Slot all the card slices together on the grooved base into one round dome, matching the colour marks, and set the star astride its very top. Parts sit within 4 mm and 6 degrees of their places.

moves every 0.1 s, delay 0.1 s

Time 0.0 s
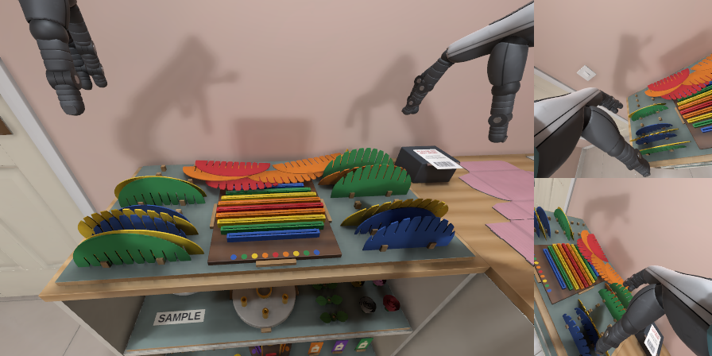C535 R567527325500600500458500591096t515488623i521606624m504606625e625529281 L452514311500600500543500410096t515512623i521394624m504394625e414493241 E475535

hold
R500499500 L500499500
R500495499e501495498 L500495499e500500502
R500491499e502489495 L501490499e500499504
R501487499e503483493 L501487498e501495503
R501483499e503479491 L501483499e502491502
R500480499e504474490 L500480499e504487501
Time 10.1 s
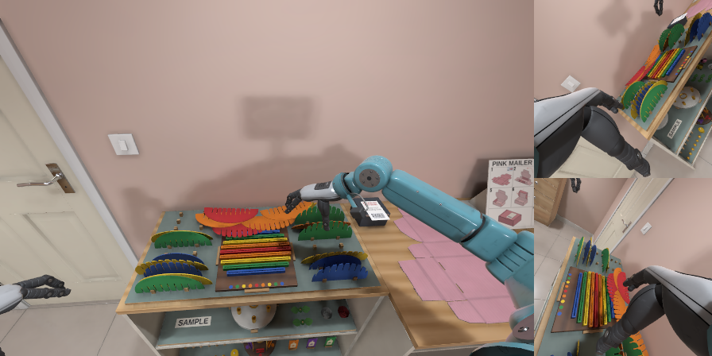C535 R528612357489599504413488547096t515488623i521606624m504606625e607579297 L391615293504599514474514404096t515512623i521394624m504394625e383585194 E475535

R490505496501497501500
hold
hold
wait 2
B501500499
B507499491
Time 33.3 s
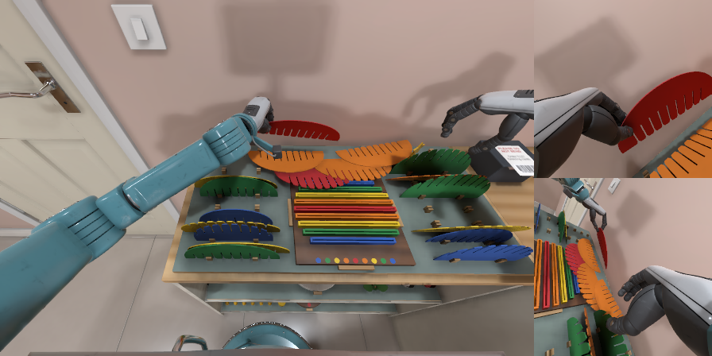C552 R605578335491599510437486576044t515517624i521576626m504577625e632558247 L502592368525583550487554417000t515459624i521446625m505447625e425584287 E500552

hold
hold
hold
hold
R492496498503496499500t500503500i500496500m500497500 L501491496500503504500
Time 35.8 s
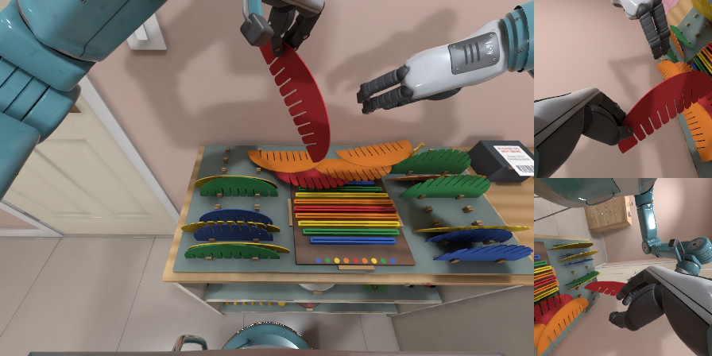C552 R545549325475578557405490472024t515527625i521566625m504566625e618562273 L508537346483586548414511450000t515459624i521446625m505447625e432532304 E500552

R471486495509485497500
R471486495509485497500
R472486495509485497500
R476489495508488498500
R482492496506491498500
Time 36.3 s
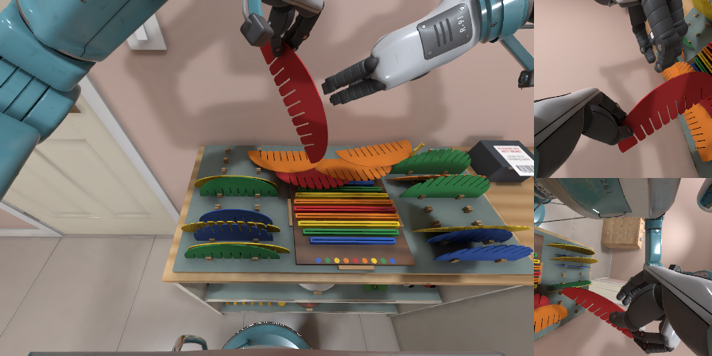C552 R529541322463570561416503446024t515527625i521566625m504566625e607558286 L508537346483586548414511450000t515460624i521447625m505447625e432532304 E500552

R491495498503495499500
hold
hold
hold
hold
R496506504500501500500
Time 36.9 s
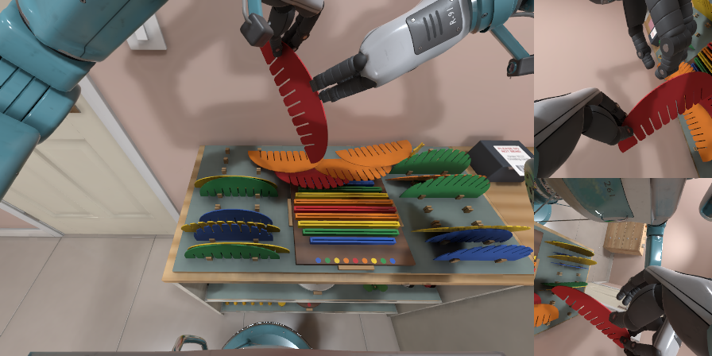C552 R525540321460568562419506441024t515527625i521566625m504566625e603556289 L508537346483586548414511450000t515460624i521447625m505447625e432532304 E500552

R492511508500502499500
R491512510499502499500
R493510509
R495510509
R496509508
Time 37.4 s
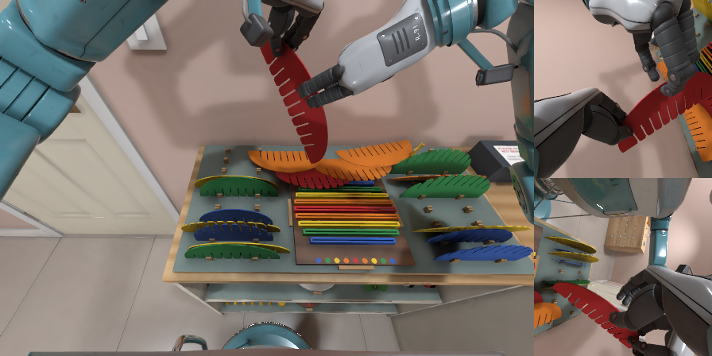C552 R522545325462569562418507443024t515527625i521566625m504566625e601558290 L508537346483586548414511450000t515460624i521447625m505447625e432532304 E500552

R497506505
hold
hold
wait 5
R500499500t500506500i500496500m500496500
hold
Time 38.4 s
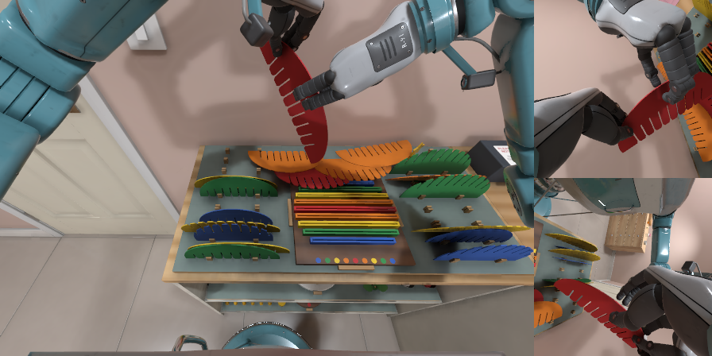C552 R521547327462569562418507443024t515527625i521566625m504566625e600560290 L508537346483586548414511450000t515460624i521447625m505447625e432532304 E500552

Ri500496500m500496500
Rt500505500i500496500m500496500
Rt500505500i500496500m500496500
Rt500505500i500496500m500496500
Rt500505500i500495500m500496500
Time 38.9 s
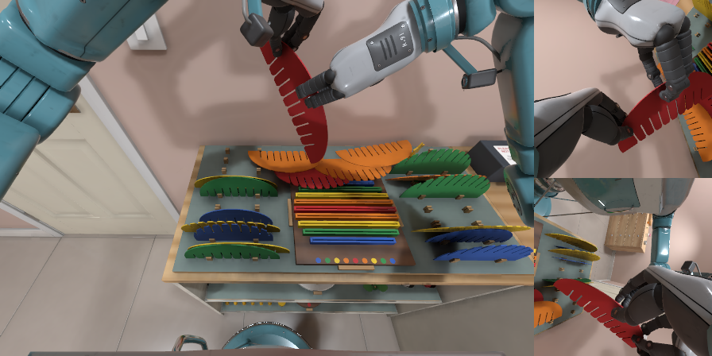C552 R521546327462569562418507443009t515535625i521560625m504560625e600560290 L508537346483586548414511450000t515460624i521447625m505447625e432532304 E500552

Rt500505500i500495500m500496500
Rt500505500i500495500m500496500
Rt500504500i500495500m500495500 Lt501492497
Rt500501499i500499500m500495500
Rt500503499i500498499m500500499
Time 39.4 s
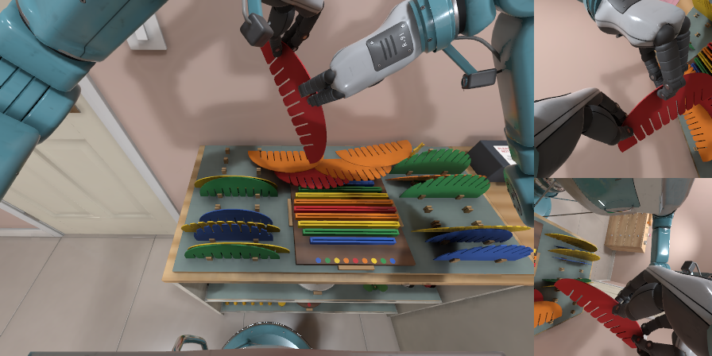C552 R521546327462569562418507443000t515540625i521554626m504554626e600560290 L508537346483586548414511450000t516460624i521447625m505447625e432532304 E500552

Rt500507497i500496498m500500499
Rt501512496i500494498m500499499
Rt501513496i499493498m500497499
Rt501511496 Lt500496499i500503499m500502499
Ri499493497 Lt500499500i500499500m500501500
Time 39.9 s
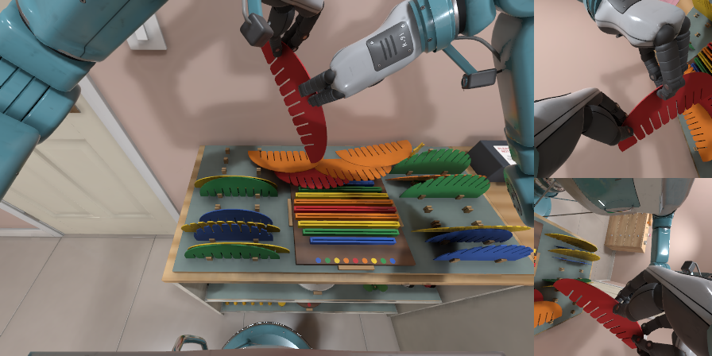C552 R521546327462569562418507443000t515542624i521554626m504555625e600560290 L508537346483586548414511450000t516460624i521447625m505447625e432532304 E500552

Lt500501500m500499500
Lt500501500i500498500m500498500
Lt500502500i500498500m500497500
Lt500503500i500497500m500497500
Lt500509500i500491500m500491500
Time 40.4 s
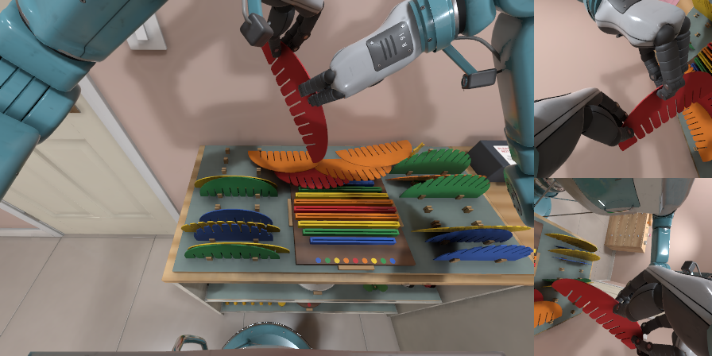C552 R521546327462569562418507443000t515542624i521554625m504555625e600560290 L508537346483586548414511450003t516462624i522444625m505445625e432532304 E500552

Lt500510500i500490500m500490500
hold
hold
hold
hold
hold
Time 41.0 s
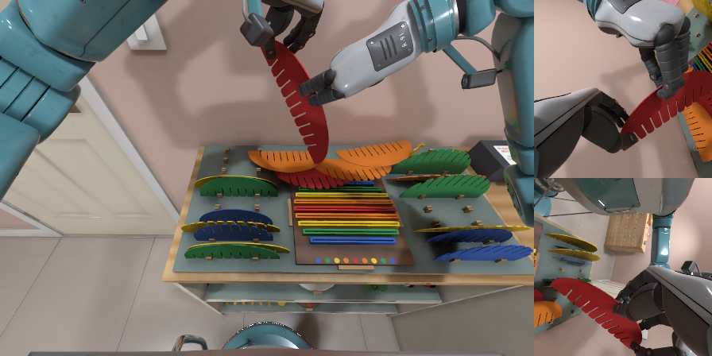C552 R521546327462569562418507443000t515542624i521554625m504555625e600560290 L508537346483586548414511450023t516472624i522434625m505434625e432532304 E500552

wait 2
Rt501510497m501496498
L501495497
L502487492
L504478488
L506473485
L498480485498499499500e498482497
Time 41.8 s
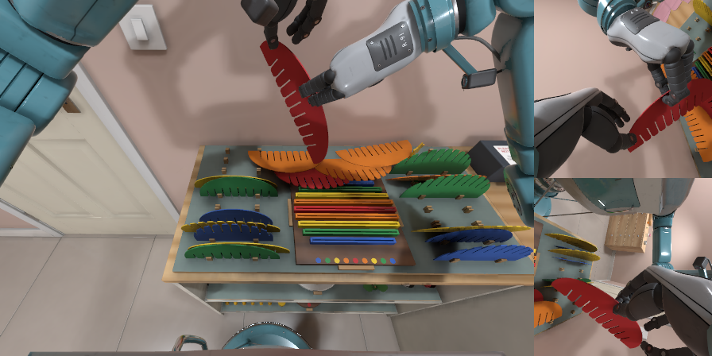C552 R521546327462569562418507443000t515542624i521554625m505555625e600560290 L509530342483586548414511450023t516472624i522434625m505434625e433528304 E500552

L482497488495497496500e480496497
L467514493493495494500e467513497
L461525497492494492500e462526496
L460530498491494492500e458530492
L459532499491494492500
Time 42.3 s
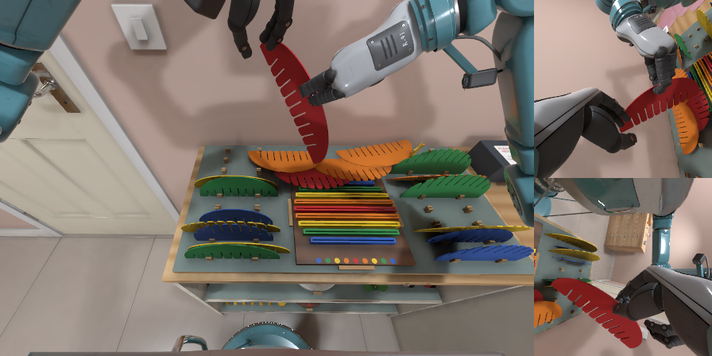C552 R521546327462569562418507443000t515542624i521554625m505555625e600560290 L496534337489592538419514443023t516472624i522434625m505434625e423529302 E500552

L458532499491494492500
L458532499491494492500
L459532499491494493500
L459532499491494493500
L461533499491494493500
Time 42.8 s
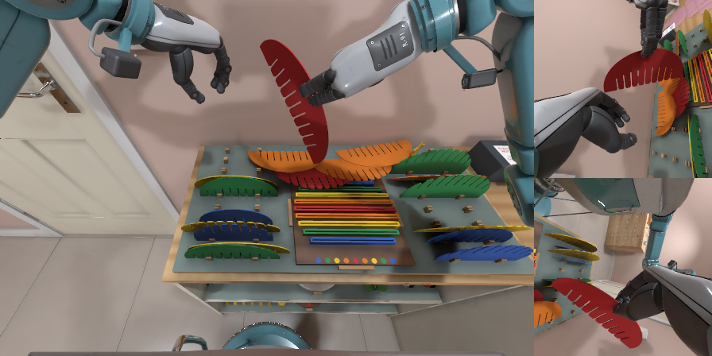C552 R521546327462569562418506443000t515542624i521554625m505555625e600560290 L474551336500598522428515432023t516472624i522434625m505434625e401546293 E500552

L465534500492495493500
L473536501494496494500
L482538502496497496500
L490536503497498498500
L496531502
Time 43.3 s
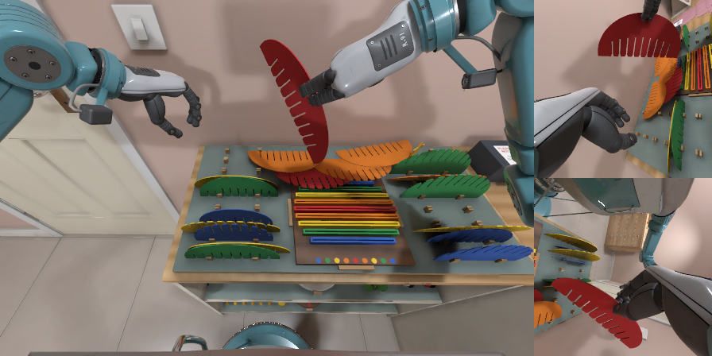C552 R521546327462569562418507443000t515542624i521554625m505555625e600560290 L460571336509599511435514425023t516472624i522434625m505434625e386557278 E500552

L499521502
L500509501
hold
L501500500
hold
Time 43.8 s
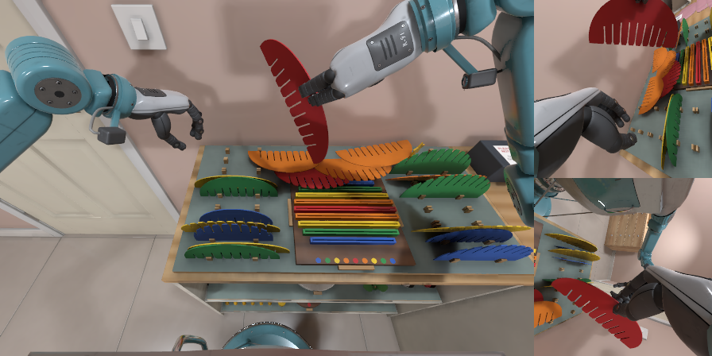C552 R521546327462569562418507443000t515542624i521554625m505555625e600560290 L460578337509599510435514425023t516472624i522434625m505434625e385561275 E500552

R500492500
R500478500
R499464499500502500500
R496454497499505501500
R492456493497509503500
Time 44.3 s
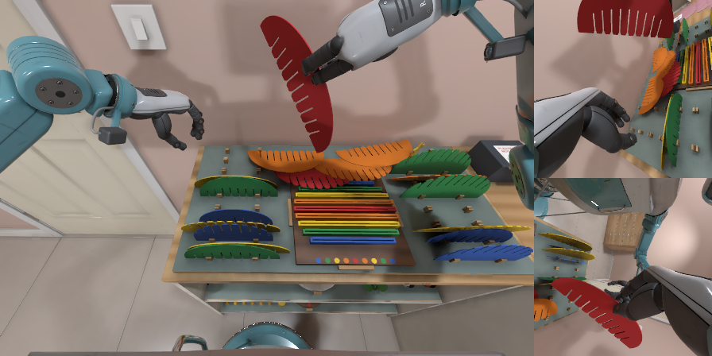C552 R521535327464569562417506445000t515542624i521554625m505555625e598554293 L460578336509599510435513425023t516472624i522434625m505434625e385561275 E500552

R489465490495514504500
R487477488494517505500
R486487488493517505500
R485493488493517505500
R485495488494517505500
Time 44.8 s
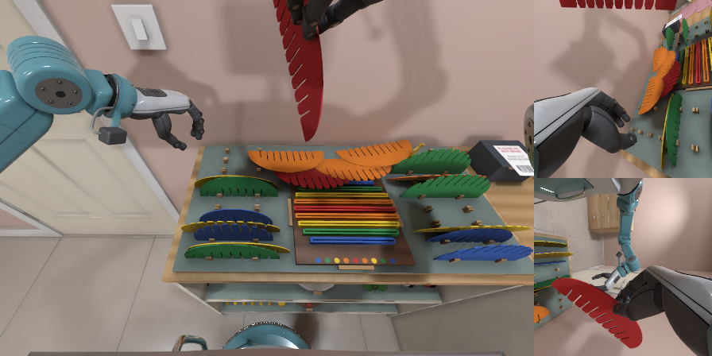C552 R515522322476574563405495469000t515542624i521554625m505555625e594541297 L460578336509599510435513425023t516472624i522434625m505434625e385561275 E500552

R486496488494517506500
R486496488493517506500
R486495488493517505500
R485495489493518505500
R485496489493518505500
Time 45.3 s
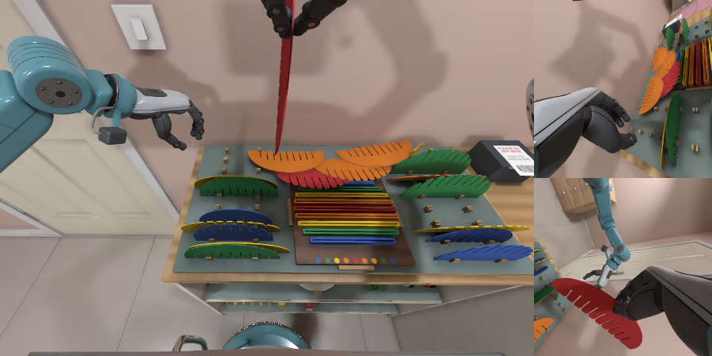C552 R508519315488579560401484501000t515542624i521554625m505555625e589533299 L460578336509599510435513425023t516472624i522434625m505434625e385561275 E500552

R486499490494517505500
R486502492494517505500t502510497m500495498
R486507494493517505500
R486512495493517505500e486487501
R486516497494517505500e490485499
